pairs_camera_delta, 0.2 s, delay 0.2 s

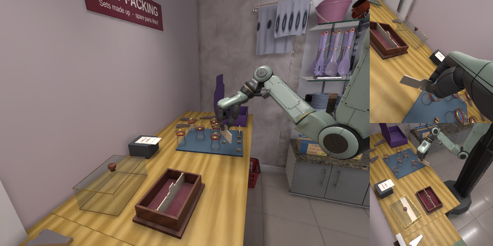R 177 18 773, -9 93 35, -99 -11 3, 0, tips 19 49 148, 22 63 150, 8 54 76, -13 51 68. Camera 441, -6 -94 -33

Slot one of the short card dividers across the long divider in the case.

position x=-69 y=+30 z=-61 rotation rx=-0.6 ry=-16.9 rz=-5.1 thumb thumb_x=+4 thumb_y=+29 thumb_z=-13 index index_x=+6 index_y=-30 index_z=-15 middle middle_x=+0 middle_y=+0 middle_z=+0 ring ring_x=+0 ring_y=+1 ring_z=+0
